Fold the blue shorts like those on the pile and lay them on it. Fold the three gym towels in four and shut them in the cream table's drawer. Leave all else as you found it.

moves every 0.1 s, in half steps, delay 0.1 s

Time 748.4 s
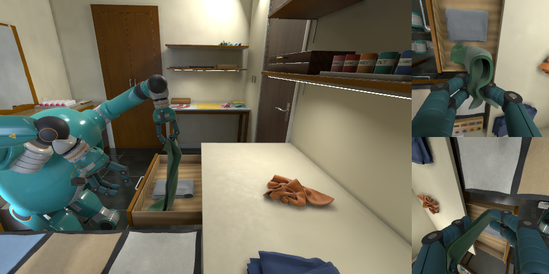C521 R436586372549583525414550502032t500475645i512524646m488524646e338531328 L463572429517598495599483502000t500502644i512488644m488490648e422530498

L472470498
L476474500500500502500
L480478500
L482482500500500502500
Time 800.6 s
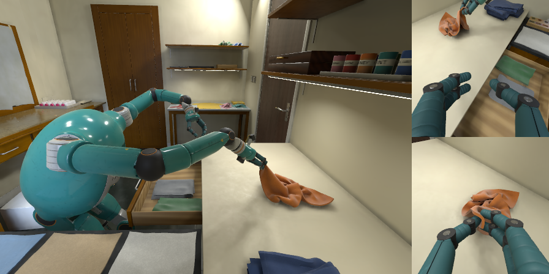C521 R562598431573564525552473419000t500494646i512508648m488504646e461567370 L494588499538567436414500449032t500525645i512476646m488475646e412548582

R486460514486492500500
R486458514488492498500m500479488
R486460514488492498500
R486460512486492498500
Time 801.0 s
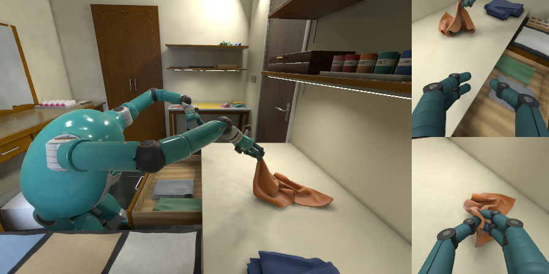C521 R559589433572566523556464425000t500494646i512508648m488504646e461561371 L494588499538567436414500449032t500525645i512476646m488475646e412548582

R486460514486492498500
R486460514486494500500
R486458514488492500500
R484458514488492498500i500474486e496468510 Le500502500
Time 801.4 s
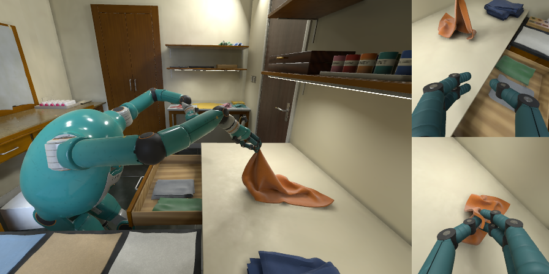C521 R556580436571567520560456433000t500495646i512508648m488503646e461556373 L494588499538567436414500449032t500525645i512476646m488475646e412548582

R482458514488492498500
R482456516486490500500 L500500500
R482456518486488500500
R480458516488490500500
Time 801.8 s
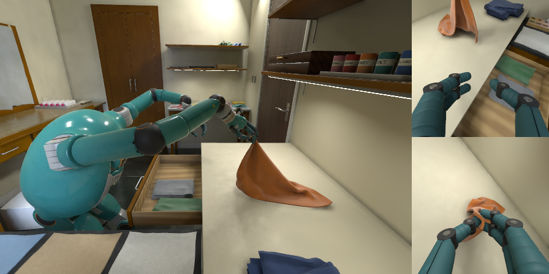C521 R552571440571568518564449442000t500495645i512508648m488503646e460550376 L494588499538567436414500449032t500525645i512476646m488475646e412548582

R480458516488490500500
R480456518486490498500
R482458518486490498500
R482458516488490500500
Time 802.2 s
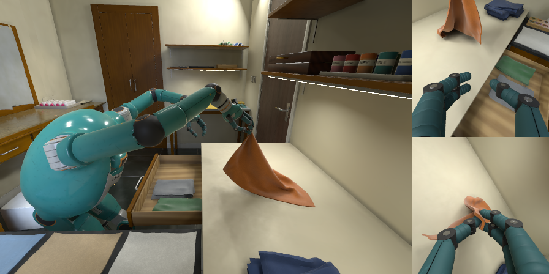C521 R548563443570569517567444451000t500495645i512508648m488503646e459544379 L494588499538567436414500449032t500525645i512476646m488475646e412548582

R482458516488492500500
R480456516486490500500e490468520
R480456516486490500500e488466520
R482456516488490498500
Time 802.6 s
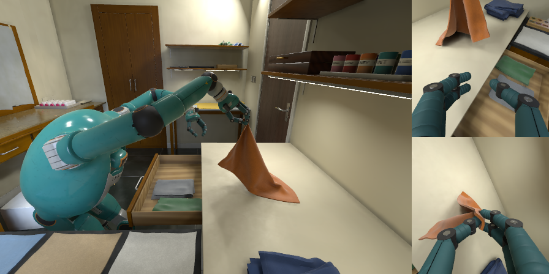C521 R543552446569570515570439463000t500495645i512508648m488503646e458538383 L494588499538567436414500449032t500525645i512476646m488475646e412548582

R482458518488490498500
R482460518488492500500
R484460516490492500500
R486462516492490498500
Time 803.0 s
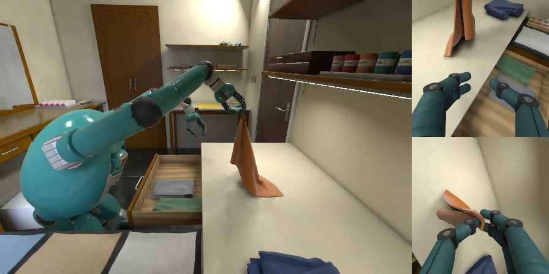C521 R540544450569571513571436472000t500495645i512508648m488503646e456533388 L494588499538567436414500449032t500525645i512476646m488475646e413548582

R486462514492490498500
R486462514490490498500
R484460516490490498500
R484462514492492498500
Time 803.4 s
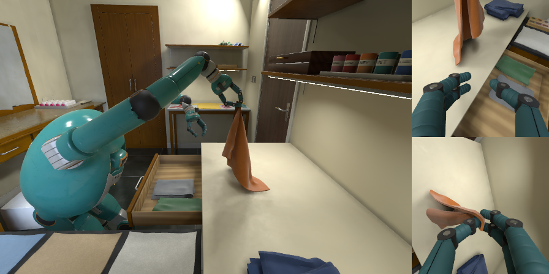C521 R536536453569571514572433482000t500495645i512508648m488502646e454528393 L494588499538567436414500449032t500525645i512476646m488475646e413548582

R484462516492492498500
R486462516490490498500
R486460516490490498500
R486462514492492498500
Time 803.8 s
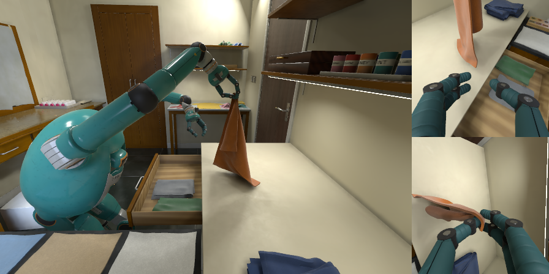C521 R533528456569571514572431491000t500495645i512508648m488502646e451524398 L494588499538567436414500449032t500525645i512476646m488475646e413548582

R486464514492492498500
R490478508
R496492504498498500500
hold
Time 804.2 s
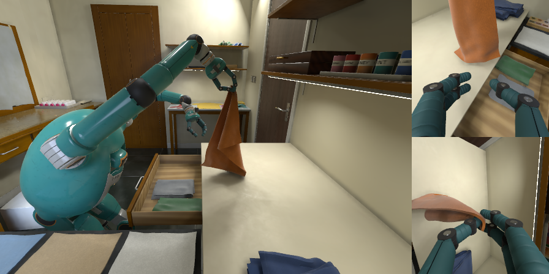C521 R530521459569571513572430499000t500496645i512508648m488501645e448521404 L494588499538567436414500449032t500525645i512476646m488475646e412548582

hold
hold
hold
hold
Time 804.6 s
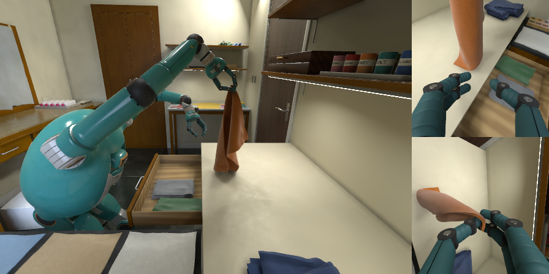C521 R530521459569571514572430499000t500496645i512508648m488501645e448521404 L494588499538567436414500449032t500525645i512476646m488475646e412548582

hold
hold
hold
hold
